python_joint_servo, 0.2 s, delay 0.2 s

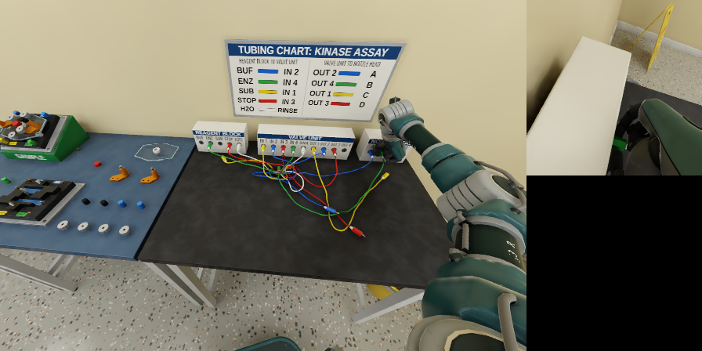R joints 66 60 -59 54 -128 86 -62, 581 -600 38, 37 12 -92, -47 -83 -30, 4, tips 13 35 104, 19 63 108, 6 45 63, -10 43 55, -22 42 50. Torso joints 664. Base. Head -14 46. Camera 131 -26 536, 67 -16 -72, -24 -97 0
arm.servo_j([1.153, 1.055, -1.035, 0.946, -2.240, 1.500, -1.083])
arm.gripper.move(0.004)
arm.move_thumb(0.013, 0.035, 0.104)
arm.move_index(0.019, 0.063, 0.108)
arm.move_middle(0.006, 0.045, 0.063)
arm.move_ring(-0.010, 0.043, 0.055)
arm.move_little(-0.022, 0.042, 0.050)
torso.move(0.664)
base.move(0.000, 0.000, 0.000)
head.move(-0.245, 0.803)

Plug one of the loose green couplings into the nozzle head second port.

arm.servo_j([1.155, 1.096, -1.029, 1.013, -2.226, 1.534, -1.073])
arm.gripper.move(0.014)
arm.move_thumb(0.018, 0.026, 0.107)
arm.move_index(0.017, 0.066, 0.107)
arm.move_middle(0.006, 0.044, 0.072)
arm.move_ring(-0.010, 0.041, 0.062)
arm.move_little(-0.021, 0.040, 0.056)
head.move(-0.247, 0.802)
